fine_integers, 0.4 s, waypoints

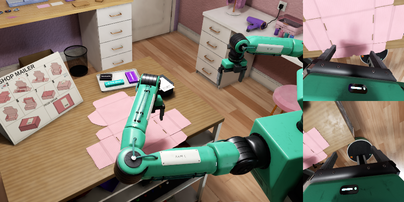R 499 56 1083, 0 0 -100, 0 -100 0, 110. L 416 493 995, 0 0 -100, 0 -100 0, 110. Base. Camera -449 754 1864, 73 -23 -64, -27 -96 3
49882,5580,108259,31409,-24,-39,11000,41605,49277,99501,31415,-3,-55,11000,0,0,0

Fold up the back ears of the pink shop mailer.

49804,5732,108270,31404,-15,-15,11000,41634,49426,99465,31410,3,-20,11000,3,0,1585
